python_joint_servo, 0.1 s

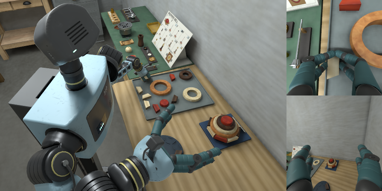R joints 36 36 17 143 -97 78 -72, 397 -152 607, 65 76 -7, 75 -65 -11, 112, tips 19 -66 131, 19 66 131, -19 66 131, -19 -66 131. L joints -28 8 67 94 39 -60 50, 152 666 35, 35 38 -86, 49 -85 -18, 0, tips 19 8 126, 19 -4 124, -19 -22 131, -19 19 130. Torso joints 822. Base. Camera 354 -407 984, -15 68 -72, 98 20 -2
right.servo_j([0.630, 0.633, 0.288, 2.489, -1.689, 1.364, -1.265])
right.gripper.move(0.112)
right.move_thumb(0.019, -0.066, 0.131)
right.move_index(0.019, 0.066, 0.131)
right.move_middle(-0.019, 0.066, 0.131)
right.move_ring(-0.019, -0.066, 0.131)
left.servo_j([-0.487, 0.147, 1.178, 1.638, 0.681, -1.052, 0.871])
left.gripper.move(0.000)
left.move_thumb(0.019, 0.008, 0.126)
left.move_index(0.019, -0.004, 0.124)
left.move_middle(-0.019, -0.022, 0.131)
left.move_ring(-0.019, 0.019, 0.130)
torso.move(0.822)
base.move(0.000, 0.000, 0.000)

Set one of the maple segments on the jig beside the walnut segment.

left.servo_j([-0.494, 0.147, 1.185, 1.662, 0.683, -1.073, 0.882])
left.gripper.move(0.023)
left.move_thumb(0.019, 0.020, 0.131)
left.move_index(0.019, -0.021, 0.131)
left.move_middle(-0.019, -0.020, 0.131)
left.move_ring(-0.019, 0.020, 0.131)
